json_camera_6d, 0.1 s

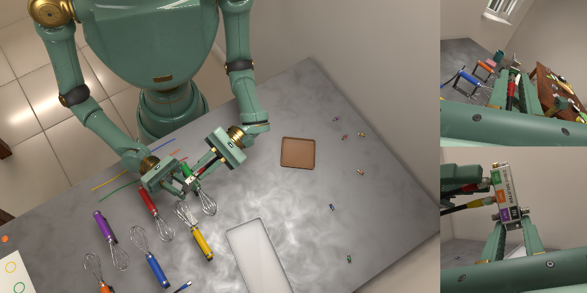R -94 121 1156, 75 42 -51, -65 61 -45, 25. L -56 67 1107, -72 64 -26, -65 -76 -4, 17. Base. Camera 1337, 0 -40 -92
{"right": {"position": [-0.094, 0.121, 1.156], "rotation": [-0.121, -0.676, -0.727, -0.653, 0.605, -0.455], "gripper": 0.025}, "left": {"position": [-0.056, 0.067, 1.107], "rotation": [0.222, -0.139, -0.965, -0.653, -0.757, -0.041], "gripper": 0.017}, "base": [0.000, 0.000, 0.000]}

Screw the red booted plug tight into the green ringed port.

{"right": {"position": [-0.094, 0.121, 1.156], "rotation": [-0.122, -0.676, -0.727, -0.654, 0.606, -0.454], "gripper": 0.000}, "left": {"position": [-0.054, 0.070, 1.107], "rotation": [0.487, 0.263, -0.833, -0.384, -0.792, -0.475], "gripper": 0.017}, "base": [0.000, 0.000, 0.000]}
